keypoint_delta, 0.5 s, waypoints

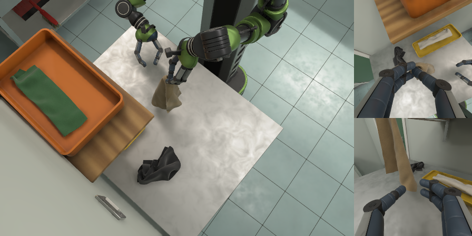R -118 1153 581, 11 26 -96, -99 0 -12, 28, tips 0 -23 145, 12 22 146, -12 22 147. L -23 944 415, -46 81 -37, -32 24 92, 0, tips 0 6 145, 12 -3 147, -12 -3 147. Base. Camera 2141, 0 96 28, 100 0 0

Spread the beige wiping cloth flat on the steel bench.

R500500500504500501495500500t500500500i500500500m500500500 L497490491506509521514517523t500475485i500521488m500521488
